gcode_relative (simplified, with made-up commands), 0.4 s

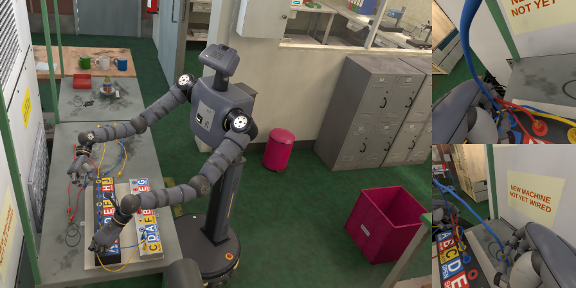R 708 -24 153, -10 64 -76, 95 29 12, 2, tips 18 33 107, 19 57 108, 7 45 62, -10 44 56, -22 42 50. L 759 255 80, 5 -17 -98, -96 -29 0, 8, tips 18 -30 106, 18 -63 108, 7 -43 74, -10 -40 66, -21 -39 59. Base. Camera 1097 1164 1237, -57 -61 -55, -79 60 14

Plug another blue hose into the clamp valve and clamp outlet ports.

T1 G91 G1 X0.0 Y0.0 Z0.0 A0.0 B0.0 C0.0 S0.0
T2 G91 G1 X0.3 Y-0.1 Z0.1 A0.1 B0.1 C0.0 S0.0
T2 M100 (thumb) 0.2 -4.4 -0.1
T2 M100 (index) 1.0 7.2 0.2
